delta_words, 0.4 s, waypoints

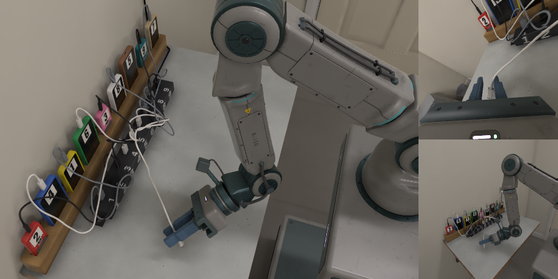R -84 838 358, -81 42 -41, -14 54 83, 23. Base. Camera 891, 0 81 58, 100 1 0

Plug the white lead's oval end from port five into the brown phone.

R down 17 cw 1 tipright 5 close 1 B500500500
